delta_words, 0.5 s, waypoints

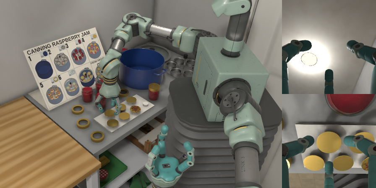R -94 874 1088, 0 100 0, 95 0 30, 61, tips 0 -38 147, 33 19 146, -33 19 147. L 102 532 539, 0 -100 0, -20 0 98, 72, tips 0 44 146, 38 -22 147, -38 -22 147. Base. Camera 926, 3 58 81, 100 -6 0

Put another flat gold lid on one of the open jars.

R down 20 away 1 open 1t500500500i500501500m500500500 L right 0 open 1t500500500i500500500m500500500 B500500500
